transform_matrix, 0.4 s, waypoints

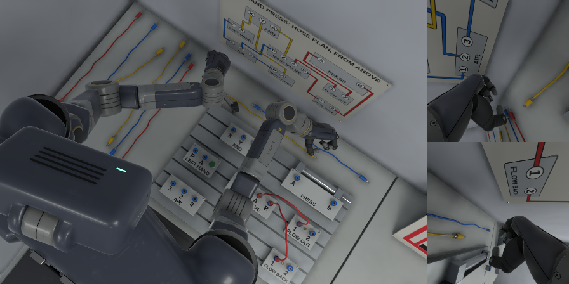R 518 -313 92, -36 -61 -70, 85 -52 2, 13, tips 18 27 107, 17 67 108, 6 44 75, -10 41 66, -21 39 60. L 542 149 70, 4 53 -85, -100 3 -2, 13, tips 17 -27 107, 17 -67 108, 6 -43 74, -10 -40 66, -21 -39 60. Base. Camera 146 -148 1237, 16 12 -98, 59 -81 0
right matrix: 0.380 0.853 -0.358 0.518 0.592 -0.522 -0.615 -0.313 -0.711 0.022 -0.703 0.092; gripper: 0.013; thumb: 0.018 0.027 0.107; index: 0.017 0.067 0.108; middle: 0.006 0.044 0.075; ring: -0.010 0.041 0.066; little: -0.021 0.039 0.060
left matrix: -0.016 -0.999 0.036 0.542 -0.847 0.033 0.531 0.149 -0.531 -0.022 -0.847 0.070; gripper: 0.013; thumb: 0.017 -0.027 0.107; index: 0.017 -0.067 0.108; middle: 0.006 -0.043 0.074; ring: -0.010 -0.040 0.066; little: -0.021 -0.039 0.060
base: 0.000 0.000 0.000

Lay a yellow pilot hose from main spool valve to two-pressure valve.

right matrix: 0.364 0.850 -0.380 0.514 0.591 -0.526 -0.611 -0.301 -0.720 -0.002 -0.694 0.019; middle: 0.006 0.044 0.074
left matrix: -0.021 -1.000 0.013 0.529 -0.847 0.025 0.531 0.136 -0.531 0.000 -0.847 0.015; thumb: 0.017 -0.027 0.106; little: -0.021 -0.039 0.059
